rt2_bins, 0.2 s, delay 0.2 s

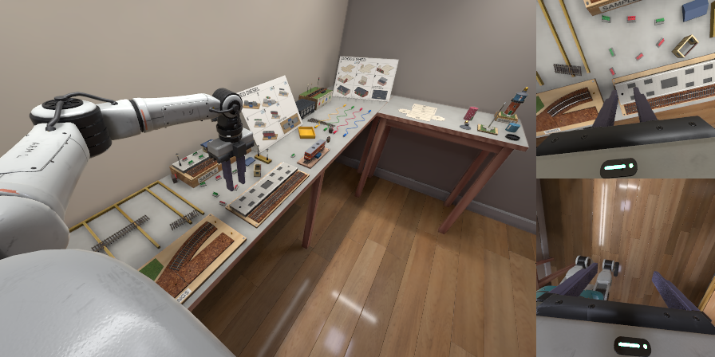R 344 -274 377, 0 0 -100, 0 -100 0, 128. L 504 460 103, 0 1 -100, 99 -11 0, 37. Base. Head 37 39. Camera 137 52 556, 62 47 -63, 60 -80 0

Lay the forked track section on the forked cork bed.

0 128 128 128 128 128 128 0 128 128 128 128 128 128 182 153 128 128 128 128
